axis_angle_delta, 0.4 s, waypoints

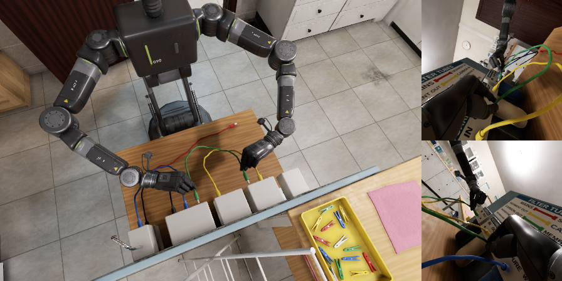R 615 -74 205, 50 53 -68, 13 74 67, 0, tips 15 39 125, 16 55 127, 7 45 63, -10 43 56, -22 42 51. L 614 142 205, 48 -53 -70, 6 82 -57, 0, tips 15 -37 125, 17 -53 126, 6 -45 62, -11 -44 55, -22 -43 50. Base. Camera 777 -79 1048, -35 15 -93, 35 94 2

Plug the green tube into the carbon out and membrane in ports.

right position: 0.1 0.0 -0.1; rotation: -0.01 -0.99 0.17 3.0; gripper: 0.1; thumb: 0.5 4.1 -2.3; index: 1.0 -4.3 -2.7; middle: 0.0 -0.1 0.1; ring: 0.0 0.0 0.0; little: 0.1 -0.1 0.1
left position: 0.3 0.0 0.1; gripper: 0.0; thumb: 0.2 -2.2 -0.8; index: 0.4 2.3 -1.0; middle: 0.0 0.0 -0.1; ring: 0.1 0.0 0.0; little: 0.1 0.1 0.1
base: 0.1 0.0 0.1
